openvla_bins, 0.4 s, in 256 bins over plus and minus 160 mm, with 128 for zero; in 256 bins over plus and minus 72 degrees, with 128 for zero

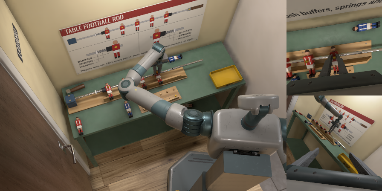R 607 92 1840, -73 -54 42, 55 -83 -11, 128. L 96 -164 2002, 1 46 89, 94 -30 14, 22. Base. Camera 1791, -1 -46 -89

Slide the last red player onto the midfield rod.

128 128 128 128 128 128 255 98 138 99 128 128 128 43 128 128 128
